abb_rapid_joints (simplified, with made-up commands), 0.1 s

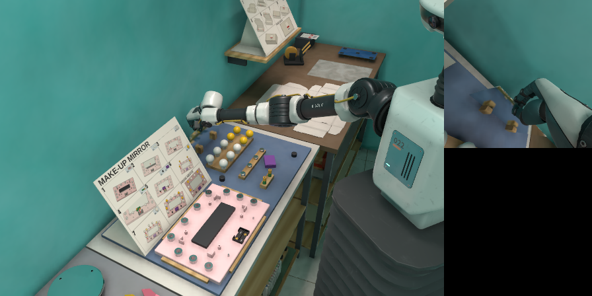R joints 20 56 33 23 -41 17, 279 -843 127, -26 -22 -94, 62 -79 1, 0, tips 15 43 124, 22 53 125, 6 53 125, -10 41 57, -21 41 52. Torso joints 455. Base. Camera 664 447 1024, -28 -75 -60, -93 37 -3
MoveAbsJ [19.8,56.0,33.4,23.3,-41.5,16.7], v10, fine, tool0;
g_MoveTo 0.0;
Set_thumb [15.0,42.7,123.6];
Set_index [22.3,52.9,124.8];
Set_middle [6.3,53.1,125.0];
Set_ring [-9.7,41.2,57.2];
Set_little [-21.5,40.5,51.9];
Set_torso [454.5];
Set_base [0.0,0.0,0.0];

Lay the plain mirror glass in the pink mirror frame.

MoveAbsJ [11.4,60.1,44.2,26.9,-47.0,22.2], v500, fine, tool0;
g_MoveTo 0.3;
Set_thumb [22.7,85.4,94.8];
Set_index [18.7,31.1,112.7];
Set_middle [3.9,30.4,110.4];
Set_ring [-10.7,42.2,56.2];
Set_little [-21.2,40.7,51.4];
Set_base [-0.2,-0.1,0.0];
